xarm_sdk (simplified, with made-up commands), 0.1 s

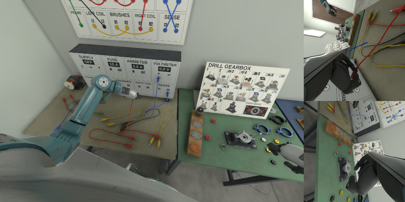R 376 -371 162, 30 -26 -92, 66 75 0, 11, tips 18 28 106, 17 66 108, 6 43 74. L 497 288 107, 55 7 -83, -12 99 0, 2, tips 18 -34 106, 19 -57 108, 7 -45 62. Base. Head 21 51. Camera 109 28 618, 59 23 -77, 36 -93 0
right.set_servo_cartesian([375.9, -371.1, 162.5, 179.8, 23.2, 138.9])
right.set_gripper_position(99)
right.move_thumb(17.9, 28.2, 106.4)
right.move_index(17.4, 65.7, 107.8)
right.move_middle(6.4, 43.0, 73.6)
left.set_servo_cartesian([496.7, 288.5, 107.2, -180.0, 33.8, -172.9])
left.set_gripper_position(14)
left.move_thumb(17.7, -34.3, 106.1)
left.move_index(18.9, -57.0, 108.0)
left.move_middle(6.6, -44.8, 62.5)
base.move(0.0, 0.0, 0.0)
head.move(21.2, 50.5)

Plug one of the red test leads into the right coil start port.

right.set_servo_cartesian([375.9, -371.1, 162.6, 179.8, 23.1, 138.9])
right.set_gripper_position(100)
right.move_thumb(18.4, 28.3, 106.7)
right.move_index(17.4, 65.7, 107.1)
right.move_middle(6.3, 43.3, 73.5)
left.set_servo_cartesian([528.2, 288.7, 76.0, -180.0, 30.5, -168.9])
left.set_gripper_position(5)
left.move_thumb(18.6, -44.7, 100.8)
left.move_index(20.5, -47.5, 102.6)
left.move_middle(6.6, -44.8, 62.9)
base.move(0.2, 0.1, 0.0)
